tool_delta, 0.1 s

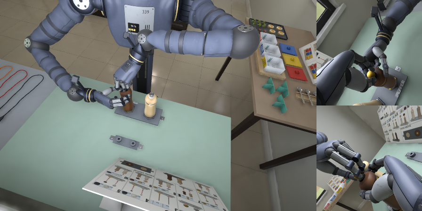R -104 561 439, 86 0 51, 51 -1 -86, 47, tips 15 14 124, 23 75 125, 7 75 125, -10 43 56, -22 41 51. L -101 525 443, 1 100 0, 75 -1 66, 11, tips 16 -33 124, 24 -59 125, 6 -59 124, -10 -40 60, -21 -40 54. Base. Camera 711, 7 83 55, 100 -9 0

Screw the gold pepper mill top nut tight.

R499500499500500500485t502533492i498483496m499483494r500500500l501499501 L500500500501500543489t499486496i498509497m500506498r500499497l500499498 B500500500
